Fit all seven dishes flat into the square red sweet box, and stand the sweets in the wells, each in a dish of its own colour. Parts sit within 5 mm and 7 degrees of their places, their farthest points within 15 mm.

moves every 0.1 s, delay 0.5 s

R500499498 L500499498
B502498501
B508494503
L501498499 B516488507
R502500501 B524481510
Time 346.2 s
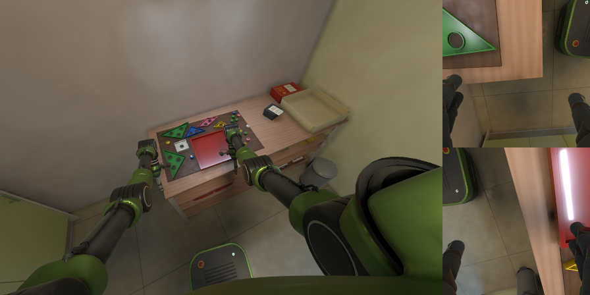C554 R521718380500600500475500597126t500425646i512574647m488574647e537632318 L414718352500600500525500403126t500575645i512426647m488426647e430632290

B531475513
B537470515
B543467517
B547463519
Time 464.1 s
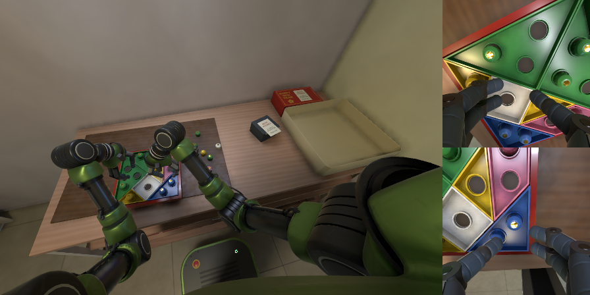C554 R449650327500600500597500525033t500475645i512524647m488525647e518646286 L407650329500600501533499594032t500525646i512476647m488476646e431653257

R545500555501514500500 L548502523500512500500
R545499555501514500500 L547502523500512500500
R545499555501515500500 L547502523501512500500
R545499556500515500500 L547502523501512500500
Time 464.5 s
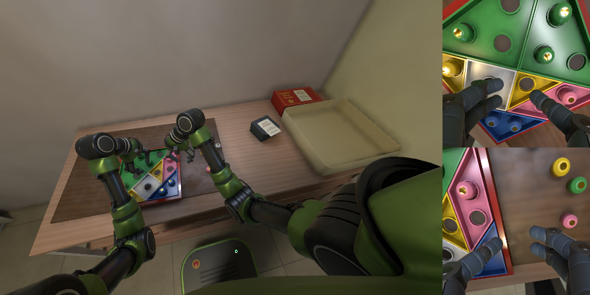C554 R463649344500600500599500510033t500475645i512524647m488525647e523645293 L420651336500600500543500590032t500525646i512476647m488476646e435652260

R546499556500515500500 L548503523501512499500
R545500555500514499500 L547502524500512499500
R544499554501514499500 L547502524500512499500
R542499552501513500500 L547502524500512500500
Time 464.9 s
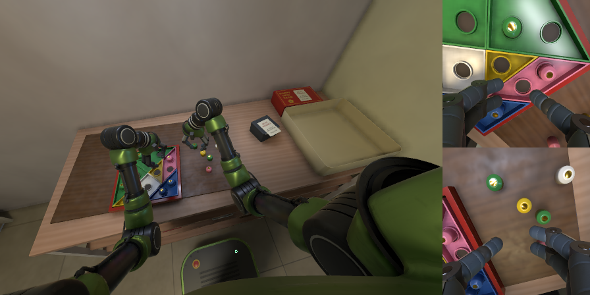C554 R478650364500600500600500493033t500475645i512524647m488525647e530643301 L437652344499600500556500583032t500525646i512476647m488476646e440651265

R535499543501511500500 L547503523501512500500
R527499532501509500500 L547504523501512500500
R516499518 L546508522500512500500
L544511522500512499500
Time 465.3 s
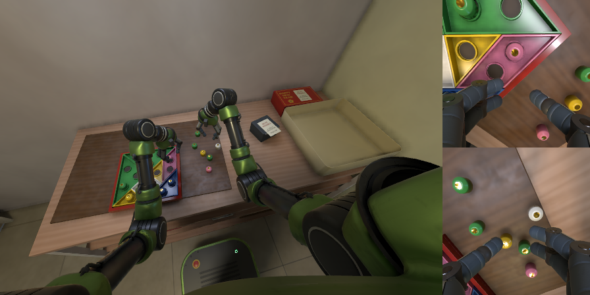C554 R492650382500600499597500477033t500475645i512524647m488525647e535638310 L451653352500600500566500575032t500525646i512476647m488476646e445648271

L538517519500510499500
L531521515501508499500
L520521509501505500500
L511518504
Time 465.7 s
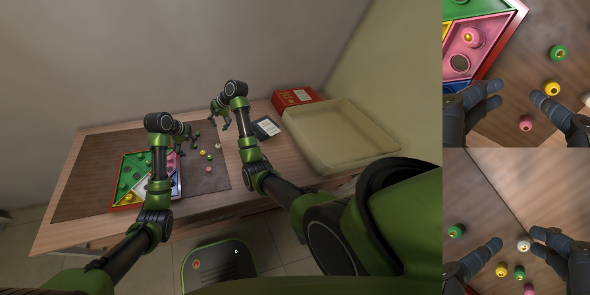C554 R502650394500600499594500467033t500475645i512524647m488525647e538635315 L464654359499600500574500567032t500525646i512476647m488476646e449646275

L504512501
hold
hold
hold
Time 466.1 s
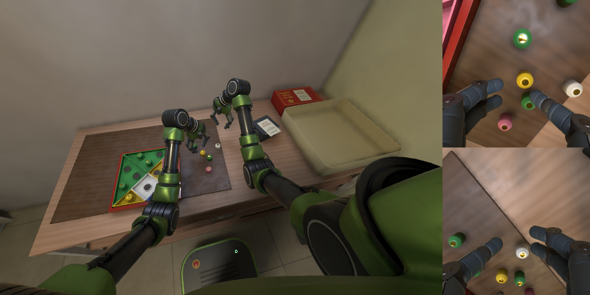C554 R504650397500600500593500464033t500475645i512524647m488525647e539634316 L478659366500600500582500557032t500525646i512476647m488476646e454642279

hold
hold
hold
R499499499 L499499499
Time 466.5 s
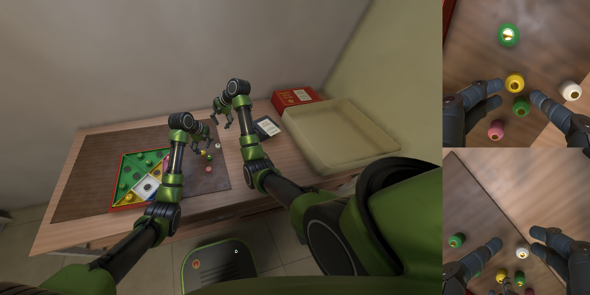C554 R504650397500600500593500464033t500475645i512524647m488525647e539634316 L480663367500600500583500556032t500525646i512476647m488476646e454643279

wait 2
R499499498 L498505499
L498510499500501499500
L498515499
L498516499
L499515499500500500500
L499512498
L500508498
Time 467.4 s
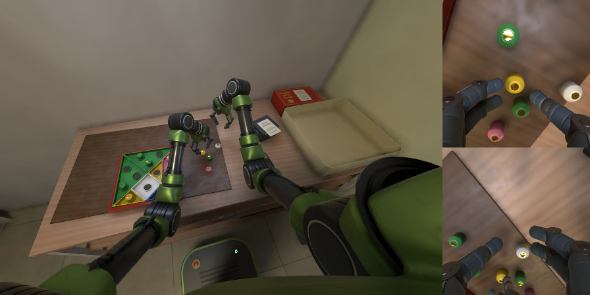C554 R504650397500600500593500464033t500475645i512524647m488525647e538634316 L480664367500600500583500556032t500525646i512476647m488476646e454643278

L500503499
hold
hold
L500499499500499500500t500496500i500505500m500504500
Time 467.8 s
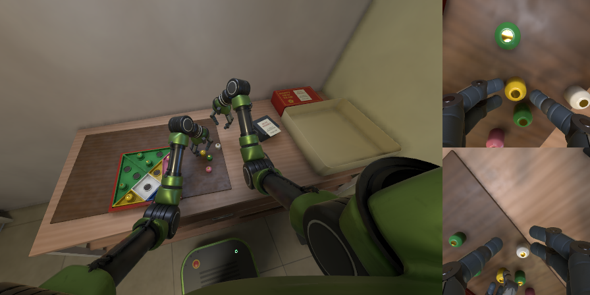C554 R504650397500600500593500464033t500475645i512524647m488525647e538634316 L479669367500600500583500555032t500525646i512476647m488476646e454644277

Lt500495500
L500499499500498500500t500495500i500505500m500504500
Lt500495500i500505500m500504500
L500499499500498500500t500495500i500505500m500504500
L499498499t500500499i500501500m500504500
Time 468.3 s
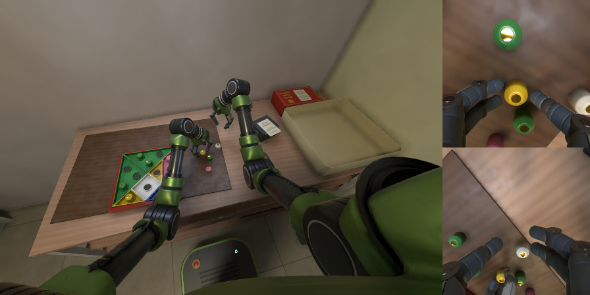C554 R504650397500600500593500464033t500475645i512524647m488525647e538634316 L479671367500600500583500555032t500525646i512476647m488476646e454644276

L499491499t500497499i500503499m500501500
L499481499t500493498i500505498m500503499
L495465497t500489497i500508497m500505498
L489455493500498500500t500491497m500506498
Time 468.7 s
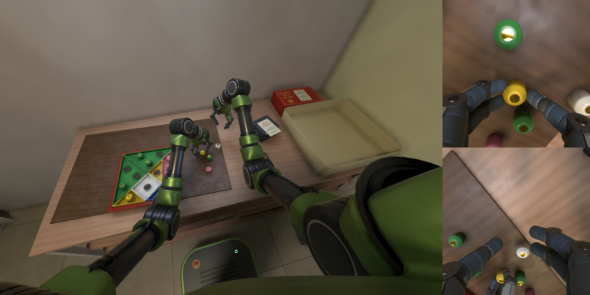C554 R504650397500600500593500464033t500475645i512524647m488525647e538634316 L479671367500600500582500557023t500521646i512481647m488480646e454644276

L473459485500495500500t500491497i500509497m500507498
L458471477500491500500
L446486471500489500500
L440496468500488500500
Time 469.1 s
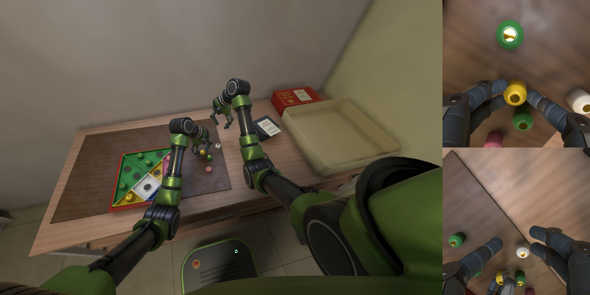C554 R504650397500600500593500464033t500475645i512524647m488525647e538634316 L479669367500600500582500558022t500520646i512481647m488481647e454644277

L438501466500487500500
L438503466499487500500
L438504466499487500500
L438504467499487500500
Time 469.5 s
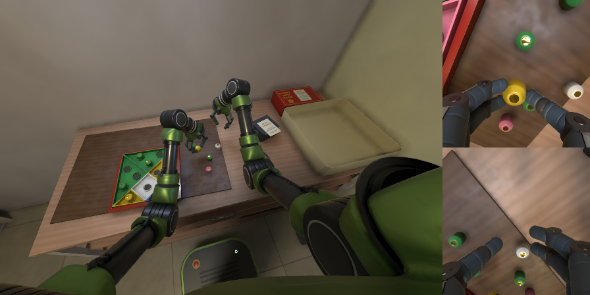C554 R504650397500600500593500464033t500475645i512524647m488525647e538634316 L470656362500600500578500562020t500519645i512482647m488481647e450645276

L439504467500487501500
L442503469500487501500
L453502474500490501500
L465501480499492500500
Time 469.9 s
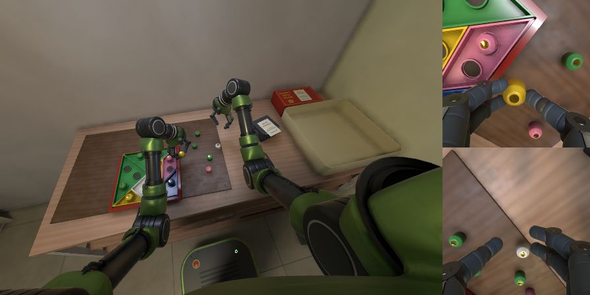C554 R504650397500600500593500464033t500475645i512524647m488525647e539634316 L454656354501600501570499571020t500519645i512482647m488481647e445649269

L480500488
L490500494
L497500497500499501500
hold
